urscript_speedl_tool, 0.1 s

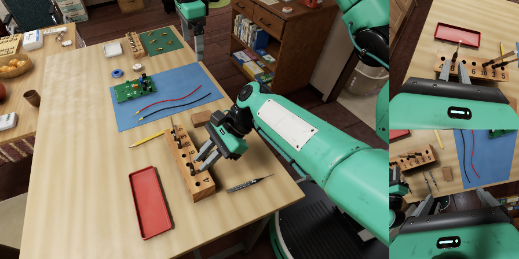R -29 306 566, 0 100 0, -31 0 95, 110. L -18 482 292, -64 71 -29, -40 1 92, 21. Camera 583, -6 77 64, 100 8 0

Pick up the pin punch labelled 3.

speedl(in_tool([0.000, 0.000, 0.000, 0.00, 0.00, 0.00]), a=5) # right
rq_move(0) # right
speedl(in_tool([0.017, -0.006, 0.070, 0.00, 0.00, 0.00]), a=5) # left
rq_move(207) # left
